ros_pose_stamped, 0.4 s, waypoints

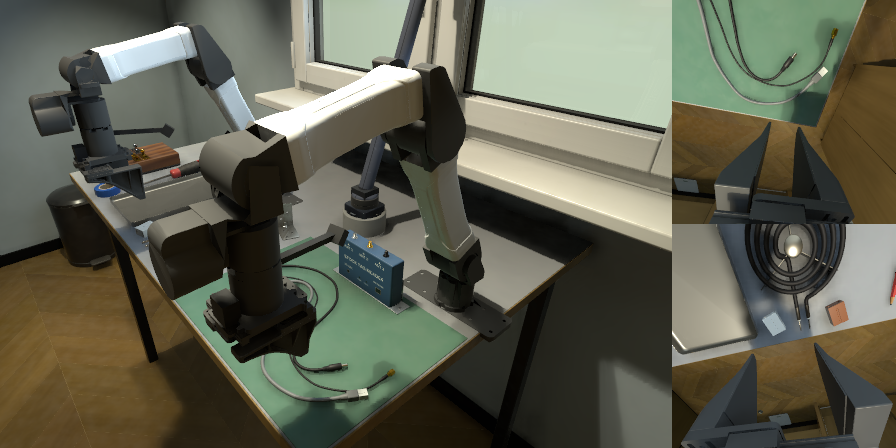R 401 -292 117, 1 2 -100, 2 100 3, 75. L 399 293 110, 0 0 -100, 0 100 0, 33. Camera 623 645 513, -56 -67 -49, -77 64 -1
right_pose: {position: {x: 0.4007, y: -0.2922, z: 0.1173}, orientation: {x: 0.013, y: 1.000, z: 0.012, w: 0.005}}
right_gripper: {position: 0.0750}
left_pose: {position: {x: 0.3989, y: 0.2930, z: 0.1102}, orientation: {x: 0.001, y: -1.000, z: 0.002, w: 0.001}}
left_gripper: {position: 0.0331}

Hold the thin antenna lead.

left_pose: {position: {x: 0.3843, y: 0.2998, z: 0.0854}, orientation: {x: -0.226, y: -0.974, z: -0.002, w: -0.003}}
left_gripper: {position: 0.0163}
